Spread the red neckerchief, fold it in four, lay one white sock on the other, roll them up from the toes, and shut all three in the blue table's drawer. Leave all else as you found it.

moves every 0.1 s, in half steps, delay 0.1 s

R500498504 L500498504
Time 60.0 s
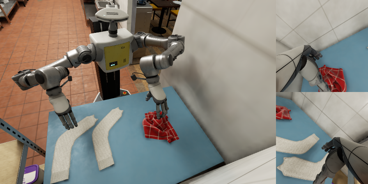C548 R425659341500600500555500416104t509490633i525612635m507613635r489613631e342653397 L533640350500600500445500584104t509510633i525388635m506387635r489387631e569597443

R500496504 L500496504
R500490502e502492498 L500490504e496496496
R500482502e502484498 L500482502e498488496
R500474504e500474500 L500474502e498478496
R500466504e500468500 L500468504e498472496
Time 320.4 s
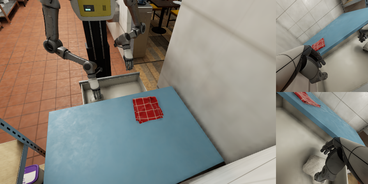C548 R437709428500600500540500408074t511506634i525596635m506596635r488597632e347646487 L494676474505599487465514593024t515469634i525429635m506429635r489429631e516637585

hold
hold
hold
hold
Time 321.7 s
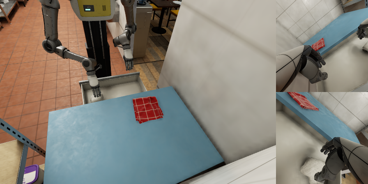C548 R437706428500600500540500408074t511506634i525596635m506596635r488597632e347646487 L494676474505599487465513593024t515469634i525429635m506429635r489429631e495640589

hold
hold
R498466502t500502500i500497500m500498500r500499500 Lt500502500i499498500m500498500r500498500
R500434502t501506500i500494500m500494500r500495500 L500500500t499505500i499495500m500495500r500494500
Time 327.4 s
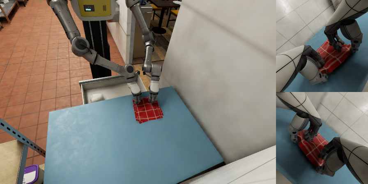C548 R517694403508599486547484413025t515527635i525566636m506570635r488568632e418617443 L543694407500599484504516599027t515473634i525430635m506430636r489427631e536633526

R500504496492502495500t501506500i500493500m500495500r500494500 L500504496488498501500t501495500i500505500m500505500r500504500
R500504494490502495500t501506500i500493500m500495500r500494500e506498502 L500506496488498501500t501495500i500505500m500506500r500504500
R498504496487500493500t501506500i500493500m500495500r500494499 L498506496486500501500t501495500i500505500m500506500r500504500
R498504496485500491500t501505500i500493499m500495500r500494499e504496502 L498506498482500501500t501496500i500506500m500506500r500504500
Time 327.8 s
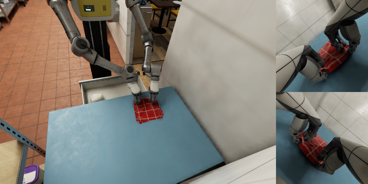C548 R517694402511597480546477414011t516534635i525558636m506564636r488561632e418616442 L543694406499597477503523597014t516467634i525436636m506437636r489432631e534634527

R498504498483500491500t501505500i500493498m500495500r500494500 L498506498480500499500t501496500i500506500m500506500r499504500
R498504496483500491500t501505500m500495500 L498506498482500499500t500497500i500506499m500506499r499504500
R498504498485500493500t501505500m500494500r500495500 L498506500486500501500t500497500i500506499m500506499r500504500
Rt500501499m500494499 L498506500492500501500t500497500i500506499m500506499r500504500
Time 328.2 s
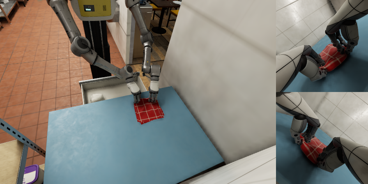C548 R517694401516594470544466417000t517539635i526554635m506559636r488554632e418617443 L543694405499594465504535594003t517462634i525442636m506443636r488437631e532636530

R498506500496500498500i499499500m500493499 L498506500496500500500t500497500m500506499r500504500
Rt501506498i498497499m500497498 Lt500499500m500502499r500505500
Rt501513497i497494498m500497498 Lt501493498i498505498m500504498r500507500
Rt502519495i497490496m500496497 Lt501486496i498508497m500506497r500507500
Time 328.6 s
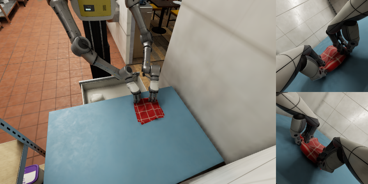C548 R518694401518593467544463418000t517540634i525555636m506556636r488551631e419617444 L543694405499593463504537593001t517461634i525444636m507444636r489444631e532636531

Rt502518494 Lt502483494i497510496m500507496
Rt502517494 Lt502483494
Rt502517494 Lt502484494
Rt502517494 Lt502484495
R498496498502500500500t502517494 L498498500502500500500t502484495
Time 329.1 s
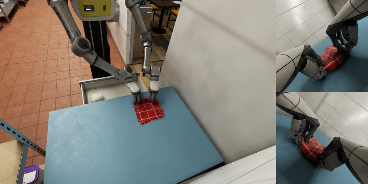C548 R518694401518593467544463418000t517542634i526556636m507557636r488551631e419617444 L543694405499593463504537593000t517460634i524444636m508445636r488448632e532636531

R498474498506500504500t502517494 L498476498508500499500t502484495
R498448500511500507500t502517494e489472459 L498448498514500499500t502484495
R498430502515500507500t502517494e489462451 L498428498516500499500t502484495
R498434502515500507500t502517494e493462460 L496430500514500499500t502484495
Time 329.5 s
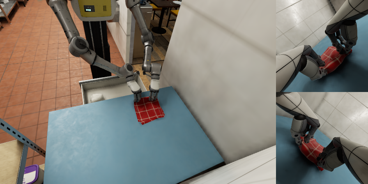C548 R518686401514595474545470416000t517542634i526556636m507557636r488551631e416613437 L543687405499595470504530595000t517461634i524444636m508445636r488448632e535634530

R498458502t502517494 L496456502510500499500t502484494i498511496
R498482502t502517494 L498484502t502484494
Rt502517494 Lt502484494
R498498500t502517494 Lt502483495
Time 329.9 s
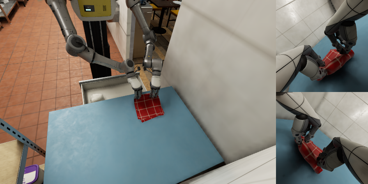C548 R518681401512597477546474415000t517542634i526556636m507557636r488551631e415610434 L543681405499597475504525597000t517461634i525445636m508445636r488448631e538632529

Rt502517494 Lt502483495
Rt502517494 Lt502483494
R494498502t502517494 L494496500t502483494m498508497
Rt502517494 Lt502483494
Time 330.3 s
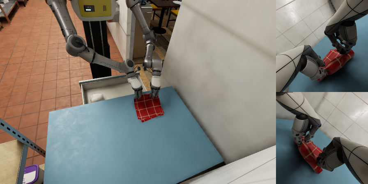C548 R518681401512597477546474415000t517542634i526556636m507557636r488551631e415610434 L543681405499597474504526597000t517461634i525445636m507444636r488448632e538632529

R496498502t502517494 L496496500t502483494
Rt502517494 Lt502483494
Rt502517494 Lt502483494
Rt502517494 Lt502483494
R492478503502500502500t502517494 L492480505502500500500t502483494
R486450503504496504500t502517494 L484452507504496500500t502483494
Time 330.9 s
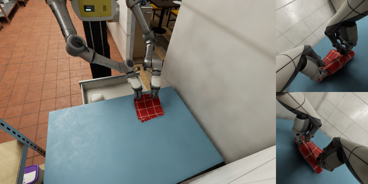C548 R517681401512597477546474415000t517542634i526556636m507557636r488551631e414609433 L543681405499597475504525597000t517461634i525445636m506445637r488448631e538632529

R480426501506494504500t502517494e475460454 L478426508506494500500t502482494
R478414502508494503500t502517494e472452450 L474414508510492501500t502482494
R476410502508492505500t502517494e473448452 L474408508510492499500t502483494
R476410502508492505500t502517494e475448456 L475408510510494499500t502482494
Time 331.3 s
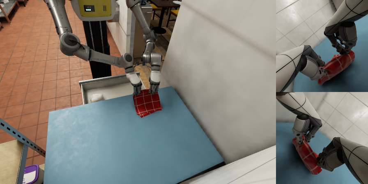C548 R513664402510598483550480416000t517542634i526556636m507557636r488551631e408601423 L538664407500598480498520598000t517461635i525445636m506445637r488448631e539631529

R475418510508492505500t502517494e475450460 L473418518510494499500t502482494
R469430520508492505500t502517494 L468432528510492501500t502482494
R466448532508492505500t502517494 L462450537510492501500t502482494
R465464539506492506500t502517494 L461466545508492499500t502482494
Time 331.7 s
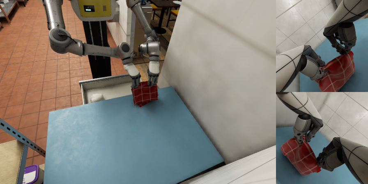C548 R508650405508599489556486418000t517542634i526556636m507557636r488551631e402593416 L532650412501599486493514599000t517461635i525445636m506445637r488448631e541630527

R463482543504492504500t502517494 L459482551506494500500t502482494
R463490547502494504500t502517494 L460492553504494502500t502482494
R463496547502494504500t502517494e477500494 L460496553504494502500t502482494
R463496549504494504500t502517494e479498493 L460496553506494500500t502482494
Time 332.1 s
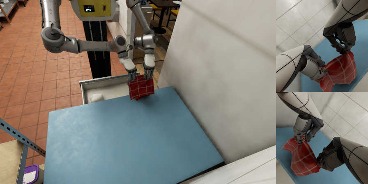C548 R502647413507599491559489420000t517542634i526556636m507557636r488551631e396593415 L526648421501599488489512599000t517461635i525445636m506445637r488448631e538633533

R465498543504494502500t502517494e480500495 L463496549506494500500t502482494
R470496536502494502500t502517494 L469498540t502482494
R480498525502496502500t502517494 L478498528502496500500t502482494
Rt502517494 L489500515502498500500t502482494
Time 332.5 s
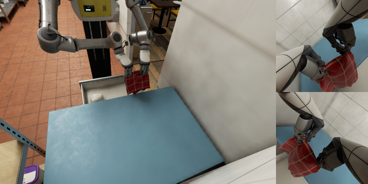C548 R495647422506600493563491423000t517542634i526556636m507557636r488551631e392593414 L519647430501600491485509598000t517461635i525445636m506445637r488448631e535635538

Rt502517494 Lt502482494
Rt502517494 Lt502482494
Rt502517494 Lt502482494
Rt502517494 Lt502482494
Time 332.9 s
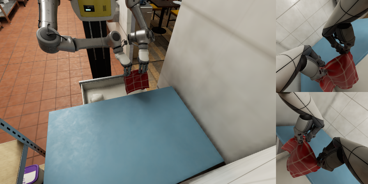C548 R495647422505600493563492423000t517542634i526556636m507557636r488551631e392593414 L519647431501600492485509598000t517461635i525445636m506445637r488448631e535636538

Rt502517494 Lt502482494
Rt502517494 Lt502482494
Rt502517494 L498498500t502482494
Rt502517494 Lt502482494
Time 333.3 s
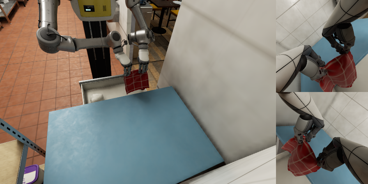C548 R495647422505600493563492423000t517542634i526556636m507557636r488551631e392593414 L519647431501600492485509598000t517461635i525445636m506445637r488448631e535635538

Rt502517494 Lt502482494
Rt502517494 Lt502482494
Rt502517494 Lt502482494
Rt502517494 Lt502482494
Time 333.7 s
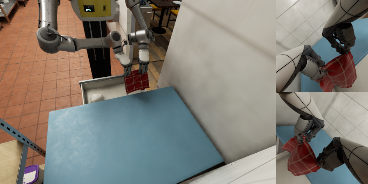C548 R495647422505600493563492423000t517542634i526556636m507557636r488551631e393593414 L519647431501600492485509598000t517461635i525445636m506445637r488448631e535635537

Rt502517494 Lt502482494
Rt502517494 Lt502482494
Rt502517494 Lt502482494
Rt502517494 Lt502482494
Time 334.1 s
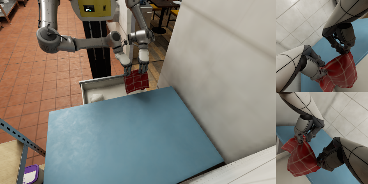C548 R495647422505600493563492423000t517542634i526556636m507557636r488551631e393593414 L519647431501600492485509598000t517461635i525445636m506445637r488448631e535635537

Rt502517494 Lt502482494
Rt502517494 Lt502482494
Rt502517494 Lt502482494
Rt502517494 Lt502482494
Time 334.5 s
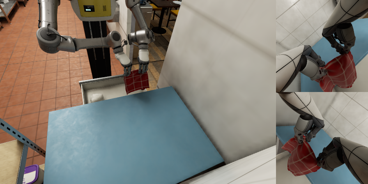C548 R495647422505600493563492423000t517542634i526556636m507557636r488551631e393593414 L519647431501600492485509598000t517461635i525445636m506445637r488448631e535635537

Rt502517494 Lt502482494
Rt502517494 Lt502482494
Rt502517494 Lt502482494
Rt502517494 Lt502482494
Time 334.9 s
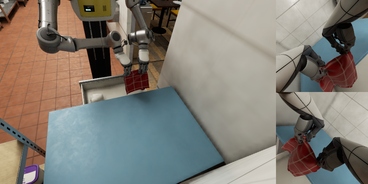C548 R495647422505600493563492423000t517542634i526556636m507557636r488551631e393593414 L519647431501600492485509598000t517461635i525445636m506445637r488448631e535635537

Rt502517494 Lt502482494
Rt502517494 Lt502482494
Rt502517494 Lt502482494
R490500505t502517494 L490500505t502482494
R471510512502500502500t502517494 L471512512502500500500t502482494
R453522519t502517494 L453522519504500500500t502482494
R446532524504500502500t502517494 L445530522504500500500t502482494
R449540522504500504500t502517494 L449538522504500502500t502482494
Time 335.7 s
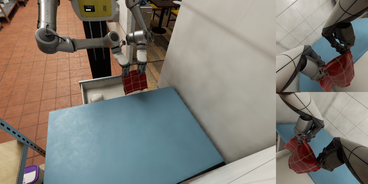C548 R489650425504600494563493423000t517542634i526556636m507557636r488551631e386597415 L513651433501600493485507599000t517461635i525445636m506445637r488448631e530638539

R467554514t502517494e477524510 L465554514504500502500t502482494
R483566509502500502500t502517494e487526515 L483568509t502482494
R492574505t502517494e493532519 L494574504502500500500t502482494
R498572500t502517494e497532520 L498572502502500500500t502482494
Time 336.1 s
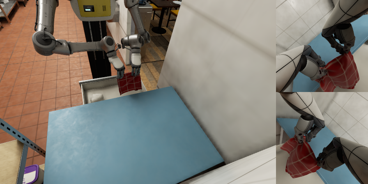C548 R483664427503600497563496423000t517542634i526556636m507557636r488551631e383602418 L507664436501600496484504599000t517461635i525445636m506445637r488448631e525641544

R500570496t502517494e501530520 L500570496t502482494
R503562490502500500500t502517494 L503562488t502482494
R505556482t502517494 L505556482t502482494
R506550477500500500500t502517494 L507550479500500500500t502482494
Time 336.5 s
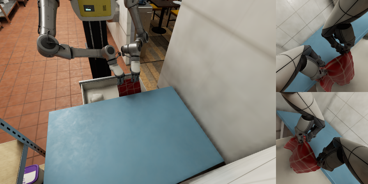C548 R484678425502600498563497422000t517542634i526556636m507557636r488551631e383608421 L507678434501600497485503599000t517461635i525445636m506445637r488448631e522642545

R503550488500500500500t502517494 L505550488502500500500t502482494
R498552502502500502500t502517494e509520515 L498552502504500500500t502482494
R490552525506500504500t502517494e507520516 L488552527506500502500t502482494
R483548545508500505500t502517494 L481548545508500501500t502482494
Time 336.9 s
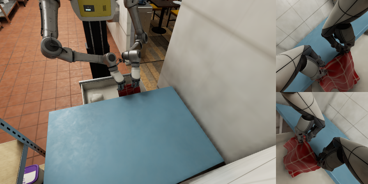C548 R484688424500600499563499422000t517542634i526556636m507557636r488551631e385612425 L508688433500600499485501599000t517461635i525445636m506445637r488448631e520643545

R480546556509500507500t502517494 L480546554510500501500t502482494
R478546556509500507500t502517494 L478546554512500501500t502482494
R478548554509500507500t502517494 L478546552512500501500t502482494
R482546551509500507500t502517494e508524522 L477546550512500501500t502482494e490502525
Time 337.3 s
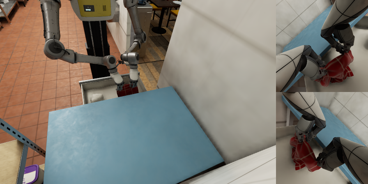C548 R480698435496600506563507423000t517542634i526556636m507557636r488551631e384618430 L504698444498600507485493599000t517461635i525445636m506445637r488448631e517644552

R483546549507502508500t502517494e512522521 L479546548510498499500t502482494e490502523
R485546545505502508500t502517494 L481548545510498499500t502482494e483504519
R485546543505502508500t502517494 L481548541510498497500t502482494e479506515
R485548543505502510500t502517494 L481548541510498497500t502482494
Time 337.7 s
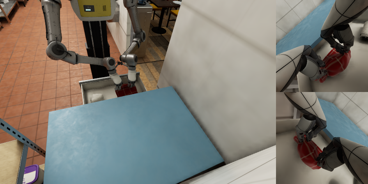C548 R476708445493599511564513424000t517542634i526556636m507557636r488551631e384623435 L500708453496599513486487598000t517461635i525445636m506445637r488448631e515645558

R485548543505502510500t502517494 L483548539510498495500t502482494
R485548541505502510500t502517494 L481548541512496495500t502482494
R487548543505504510500t502517494 L481548541512496495500t502482494
R489546541503504512500t502517494e522520531 L481546537510496495500t502482494
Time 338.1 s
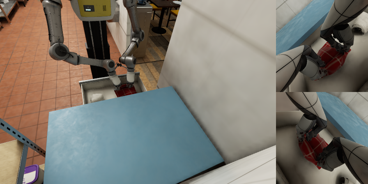C548 R472720454490598517564520425000t517542634i526556636m507557636r488551631e384629441 L497720463494598519487480597000t517461635i525445636m506445637r488448631e513645562

R491538537503504512500t502517494e526516526 L482540533510496495500t502482494
R492528527t502517494e523512520 L486530525t502482494
R497514516499504510500t502517494e521508515 L491514513505496492500t502482494
Rt502517494e521502509 Lt502482494
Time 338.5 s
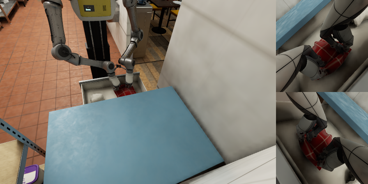C548 R470726460488597520563523426000t517542634i526556636m507557636r488551631e384631444 L494726469493597522487477597000t517461635i525445636m506445637r488448631e511645564

Rt502517494 L496498498t502482494
R504498500t502517494 Lt502482494
Rt502517494 Lt502482494
Rt502516494r500501500 Lt502483494m500507496
Rt500508497i498496498m499500498r500507501 L496496498t501490496i499503498m501500497r500494501
R502494500t499495499i499509500m500509499r500514501 L496494498t499502499i500490501m501489500r500489500
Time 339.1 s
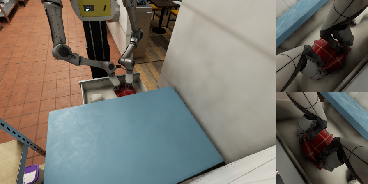C548 R470726460488597520564523427000t517542634i526556636m507557636r488553631e385631444 L494726469493597522488477597000t517461634i525445636m506444636r488447632e511645564

Rt498487500i499510498m500513499r500518501 Lt498510500i500484501m500484500r500477502
R502494500t498485500i500516499m500515500r500512499 L496494498t498513500i500484499m499485499r500483500
R504494502t498490501i500512500m500509501r500509499 Lt498509501i500490499r500491499
R504494502 L498494498i500496499m500497499
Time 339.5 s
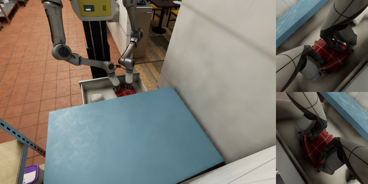C548 R470726460488597520564523426024t515530634i525569635m507571635r488569631e384631444 L494726469493597522487477597025t515470634i525429636m506429635r488427632e511645564

R504494502i500501500 L498494498r500500499
R504488500m500499500 L498488498
R506464498t500501500 L498464496
R506436494e514478473 L497436492
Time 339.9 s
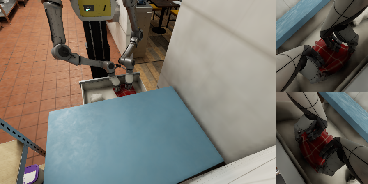C548 R471723460488597520564523426028t515528635i525573635m507573636r488573631e384630443 L495723468493597522488477597029t515472635i525427635m506427635r488427631e512645565

R506412494e513468461 L499410488
R502400494495506508500e511466459 L501396488
R492398501490510507500e504472470 L507390491499490488500
R476400508484514505500e495484482 L510390495493484486500
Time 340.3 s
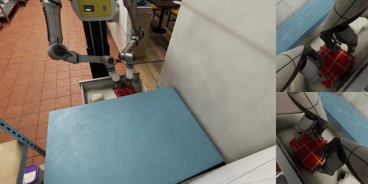C548 R470704459489598519562522424028t515529635i525572635m507572636r488573631e382624435 L496703466494598521485479597029t515472635i525427635m506427635r488427631e515644566

R459404519478520500500e482498497 L514390501483478487500
R442412526474524494500e473512510 L520392505477476490500
R428426535471524490500e465522522 L531404508475476492500
R418442538471522490500e462528531 L541420509479478491500
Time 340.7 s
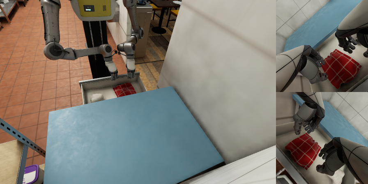C548 R460686463495600503550505414028t515529635i525572635m507572636r488573631e375626437 L500682466498600505470494595029t515472635i525427635m506427635r488427631e511643573

R409464544471520490500e455530539 L551442510488482495500
R401484549473516492500e445534550 L559460512496486496500
R399498551473514492500e423544574 L563472514500490498500
R405504549475512492500e406548593 L559478514500492498500
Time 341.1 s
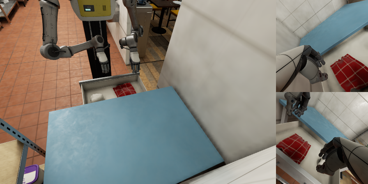C548 R442682472503599485539485409028t515529635i525572635m507572636r488573631e363633447 L512673468500600500460500592029t515472635i525427635m506427635r488427631e514641577

R419504542479510493500e412536588 L549482511500494498500
R438504532486508495500e433522569 L535488510500496500500
R465502516e462510537 L518492505500496500500
Re487504513
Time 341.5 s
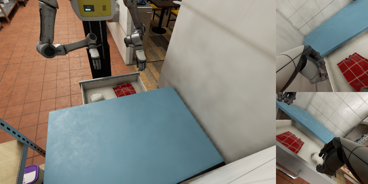C548 R429682478505597475534475409028t515529635i525572635m507572636r488573631e349638461 L519671470499600500457500590029t515472635i525427635m506427635r488427631e518639578

R498498498498500500500
L500500500
hold
R498500504
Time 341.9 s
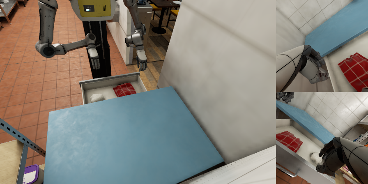C548 R429682477505596474534474410028t515529635i525572635m507572636r488573631e349638461 L520671470500600500456500590029t515472635i525427635m506427635r488427631e518639578

hold
L500498502
hold
L500500502
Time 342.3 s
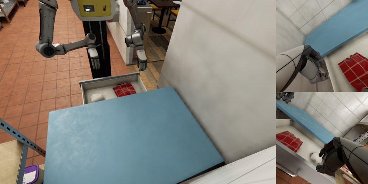C548 R429682478505596474534474410028t515529635i525572635m507572636r488573631e349639461 L520671470500600500456500590029t515472635i525427635m506427635r488427631e518639578

hold
hold
R502498498502500500500 L496498502500502500500
R523498484508494503500t499497500i500503501m500503500r500504500e498498500 L488508503502508500500t500503499i500497500m500497500r500496500
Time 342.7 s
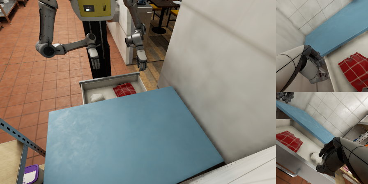C548 R429682478505596474534474410028t515529635i525572635m507572636r488573631e349638461 L520671470500600500456500590029t515472635i525427635m506427635r488427631e518639578

R550498470514488505500t499494500i500506501m500506500r500506500e498500504 L476518504504516502500t499505499i500494500m500494500r500494500
R569498457521482507500i500506500e511498491 L468526504506522502500i500495500
R581498450523478506500r500503500e532490464 L464530504508524501500
R585502448524476506500e548480443 L464534502508526503500
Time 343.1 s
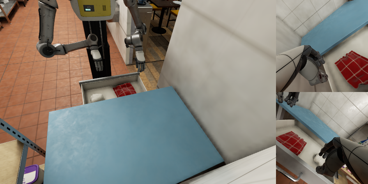C548 R442683470502599488545488411039t514523635i525578635m507578636r488579631e352638458 L514676471500600504469496595039t514477634i525422635m507421635r488421631e521638578

R585508450525478508500e556474436 L464536501508526503500
R579520456525480508500e558478446 L462546501510524503500
R572536463523484510500e557482458 L462556501512520503500
R562552472521488511500e556490474 L464568499514516503500
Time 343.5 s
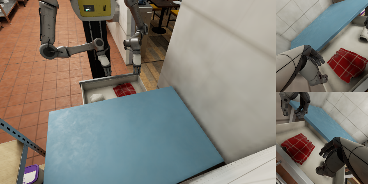C548 R458688461495600505557507418040t514523635i525579635m507578636r488579631e364634448 L507686471499599512486488598039t514477634i525422635m507421635r488421631e523638575

R555562478519492511500e555494484 L468572496514512503500
R545568485519492511500e552498492 L474572494514510503500
R535570490517494509500e544500499 L480570495514508501500
R522562494510496505500e532504506 L484562499508506501500
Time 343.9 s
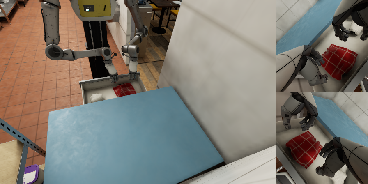C548 R468702458486597518560523423040t514523635i525579635m507578636r488579631e375633446 L501701470499597523494477597039t514477634i525422635m507421635r488421631e522640568

R512554499e521508513 L486554503
R504550504e511510517 L490550507
R500550506e509512519 L492550507
R496552506 L496550504
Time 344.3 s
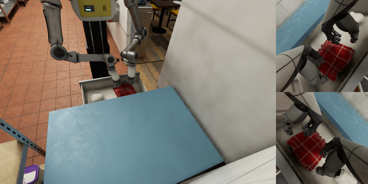C548 R470711458484597519560525424040t514523635i525579635m507578636r488579631e378635449 L500711471499597524495476597039t514477634i525421635m507421635r488421631e519642567

R498550504 L496550504
R496544504 L496544506
R496536504 L496534506
R498520504 L498518504
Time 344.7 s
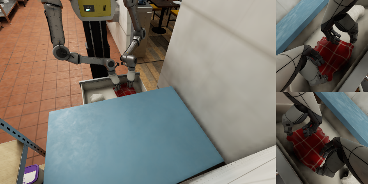C548 R469722459485597519560525424040t514523635i525579635m507578636r488579631e379637453 L499722471498597524495476597039t514477634i525421635m507421635r488421631e516643566

R498506502
hold
hold
hold
hold
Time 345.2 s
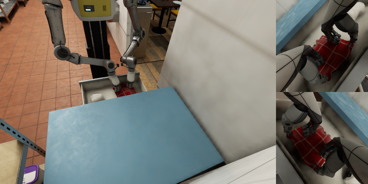C548 R469723459485597519560524424040t514523635i525579635m507578636r488579631e379638454 L499723472499597524495476597039t514477634i525421635m507421635r488421631e516643566

hold
R500498502
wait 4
R498500500 L498502500
R498504500 L498506500
